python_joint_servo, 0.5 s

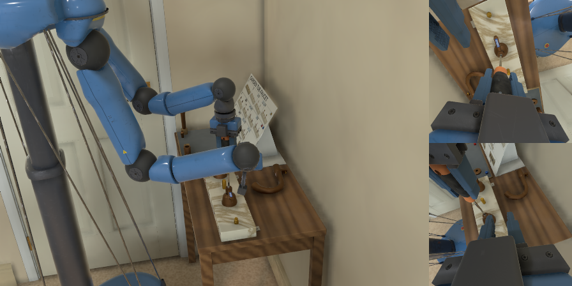R joints 30 11 96 54 -108 -84, 502 -264 236, 27 74 -62, 94 -34 1, 26. L joints -44 34 77 1 -111 -83, 469 -168 249, 0 -1 -100, -79 61 -1, 33. Torso joints 824. Base. Camera 52 -1477 1009, 24 85 -47, 95 -30 -6
right.servo_j([0.532, 0.186, 1.674, 0.950, -1.885, -1.461])
right.gripper.move(0.026)
left.servo_j([-0.776, 0.601, 1.347, 0.009, -1.939, -1.450])
left.gripper.move(0.033)
torso.move(0.824)
base.move(0.000, 0.000, 0.000)

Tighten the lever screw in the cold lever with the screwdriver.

right.servo_j([0.532, 0.186, 1.673, 0.949, -1.884, -1.461])
left.servo_j([-0.779, 0.602, 1.346, 0.002, -1.942, -0.326])
left.gripper.move(0.000)
